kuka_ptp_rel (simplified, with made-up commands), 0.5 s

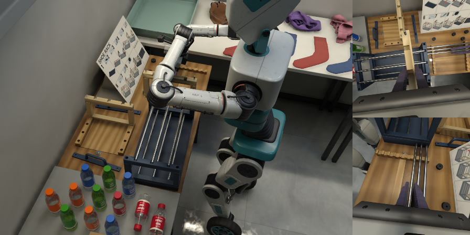R joints 45 41 -48 69 -91 83 -85, 502 -233 777, -8 51 -85, 99 15 0, 18. L joints 103 28 -82 114 -84 100 98, 401 83 1052, 19 4 -98, 19 -98 0, 24. Torso joints 366. Base. Camera -28 1222 2174, 21 -63 -75, -93 -37 4

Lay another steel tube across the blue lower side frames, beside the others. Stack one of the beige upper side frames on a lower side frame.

R: PTP_REL {A1 0.01, A2 0.02, A3 -0.03, A4 0.21, A5 -0.07, A6 -0.01, A7 0.21}
L: PTP_REL {A1 -0.22, A2 -13.51, A3 -1.40, A4 -11.57, A5 -1.99, A6 -1.19, A7 1.29}
L: GRIP(0.0)
